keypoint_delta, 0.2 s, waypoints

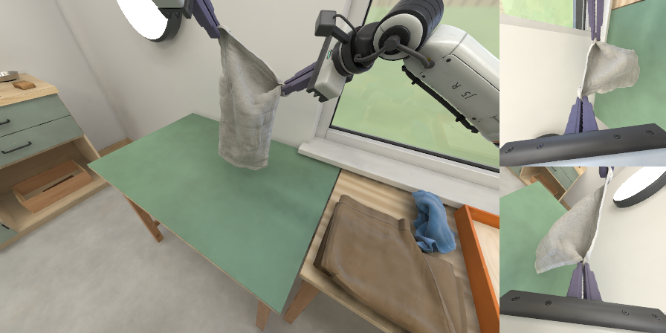R 103 156 500, -42 53 74, 36 -65 67, 4. L -80 34 503, 21 61 76, -16 79 -59, 3. Base. Head 0 41. Camera 531, 0 66 75, 100 0 0

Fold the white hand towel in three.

R491522490493490503494498497 L503497491501497503499505497 B500500500
